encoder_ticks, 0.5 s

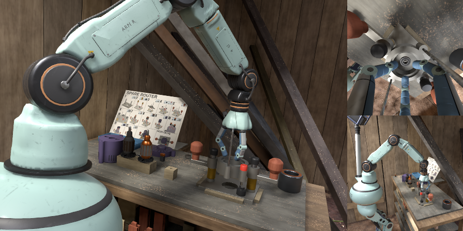R joints 48 37 92 9 45 42, 357 -409 146, 2 -1 -100, -10 -99 1, 37, tips 0 -26 147, 23 14 147, -23 13 147. Torso joints 277. Base. Camera -543 -317 422, 97 13 -18, 15 -98 9
2591,2474,3091,2148,2559,2527,37,0,-26,147,23,14,147,-23,13,147,277,0,0,2048

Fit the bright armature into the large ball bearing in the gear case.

2601,2385,3058,2135,2682,2540,36,0,-26,147,22,13,147,-22,13,147,277,0,0,2048
